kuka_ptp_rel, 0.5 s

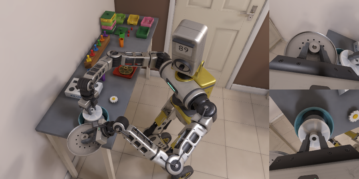R joints 100 19 -87 63 -84 100 -80, 546 -109 145, 0 0 -100, -81 -59 0, 29. L joints 68 27 -51 95 42 -67 30, 625 63 181, 77 -36 -53, -42 -91 0, 35. Torso joints 356. Base. Camera 613 613 1044, -28 -62 -73, -91 42 0

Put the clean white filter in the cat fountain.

R: PTP_REL {A1 -5.02, A2 1.31, A3 -1.81, A4 2.89, A5 -2.66, A6 -5.21, A7 0.99}
R: GRIP(25.8)
L: GRIP(25.2)
